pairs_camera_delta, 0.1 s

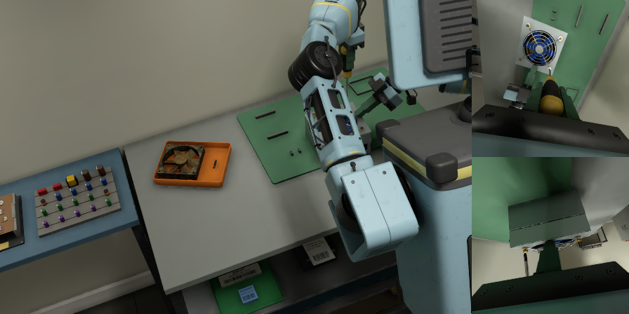R 373 -133 1635, -70 62 36, 24 67 -70, 0. L 318 -275 1558, 13 69 72, -34 -65 68, 31. Base. Camera 1235, -13 -69 -71

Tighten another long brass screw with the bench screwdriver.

R: position x=+2 y=+6 z=+5 rotation rx=-0.1 ry=+0.7 rz=-0.7 | L: position x=+1 y=+3 z=+5 grip=-31 | base forward=+0 left=+0 turn_left=+0.0
